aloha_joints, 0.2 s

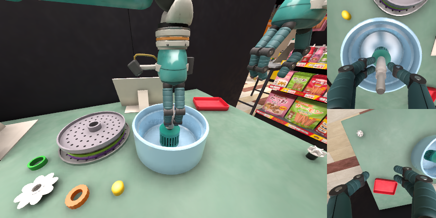R joints 72 87 -49 115 97 -92 -44, 420 -330 195, 0 0 -100, -1 100 0, 55, tips 0 -36 146, 12 35 147, -12 35 147. L joints 95 21 -73 88 -98 89 80, 419 -76 98, 0 -1 -100, 99 -10 0, 26, tips 0 22 145, 12 -21 147, -12 -21 146. Torso joints 459. Base. Head -11 30. Camera 195 -17 250, 85 -16 -50, -19 -98 0
[1.656, 0.369, -1.280, 1.542, -1.713, 1.546, 1.399, 0.20, 0.000, 0.022, 0.145, 0.012, -0.021, 0.147, -0.012, -0.021, 0.146, 1.258, 1.512, -0.856, 1.999, 1.685, -1.607, -0.765, 0.43, 0.000, -0.036, 0.146, 0.012, 0.035, 0.147, -0.012, 0.035, 0.147, 0.459, 0.000, 0.000, 0.000, -0.186, 0.525]

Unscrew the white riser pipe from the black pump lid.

[1.672, 0.374, -1.302, 1.547, -1.702, 1.524, 0.932, 0.21, 0.000, 0.022, 0.145, 0.012, -0.021, 0.147, -0.012, -0.021, 0.147, 1.258, 1.513, -0.856, 1.999, 1.685, -1.607, -0.765, 0.44, 0.000, -0.037, 0.146, 0.012, 0.036, 0.147, -0.012, 0.035, 0.147, 0.459, 0.000, 0.000, 0.000, -0.184, 0.524]
